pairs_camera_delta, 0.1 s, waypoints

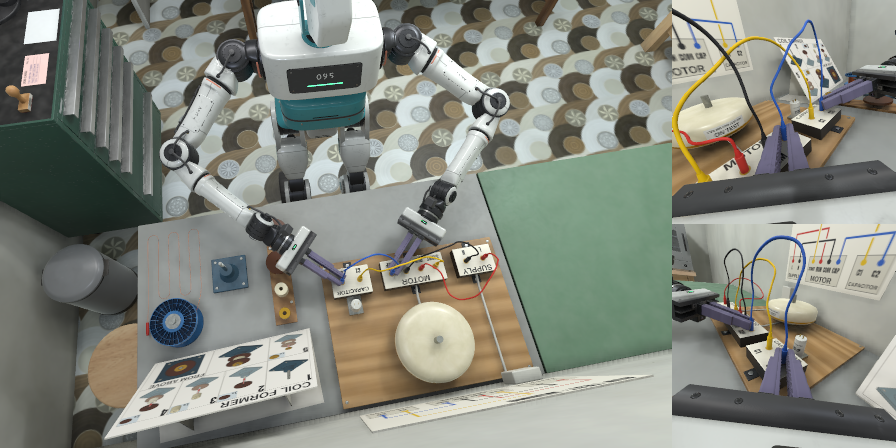R 9 151 1095, 83 55 8, -50 80 -33, 10. L 163 125 1107, -55 83 -11, -83 -52 20, 10. Base. Camera 1135, 1 -37 -93

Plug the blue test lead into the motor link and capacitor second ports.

R: position x=-1 y=+3 z=+5 rotation rx=+1.2 ry=-1.4 rz=+0.3 grip=-10 | L: position x=+0 y=+3 z=+5 rotation rx=+1.6 ry=+0.6 rz=-0.4 grip=-10 | base forward=+0 left=+0 turn_left=+0.0
